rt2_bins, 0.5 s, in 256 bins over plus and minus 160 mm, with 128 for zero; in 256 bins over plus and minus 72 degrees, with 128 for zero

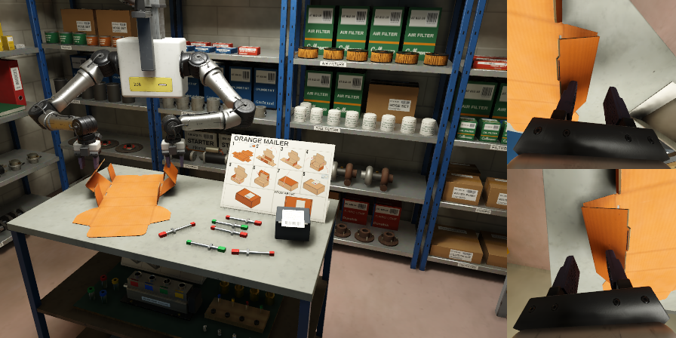R 474 -181 120, 0 -4 -100, -12 99 -4, 45. L 432 174 120, -1 4 -100, -12 99 4, 45. Base. Camera 1986 533 759, -92 -1 -39, -2 100 2

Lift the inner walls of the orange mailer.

0 124 157 128 128 128 128 132 131 99 128 128 128 128 132 128 128 128
